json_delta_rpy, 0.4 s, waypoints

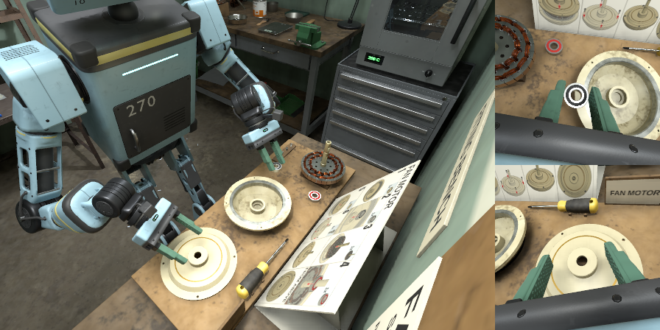R 459 -192 94, 74 35 -58, 42 -91 -1, 73. L 456 149 126, 65 -7 -76, -10 -100 1, 34. Base. Camera 807 -335 694, -50 51 -69, 73 69 -2

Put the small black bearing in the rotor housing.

{"right": {"position": {"x": -0.1, "y": -0.1, "z": 0.0}, "rotation": {"roll": 0.1, "pitch": 0.0, "yaw": 0.1}}, "left": {"position": {"x": 13.2, "y": -88.5, "z": -22.2}, "rotation": {"roll": -0.1, "pitch": 0.1, "yaw": -0.6}, "grip": 0.00}}
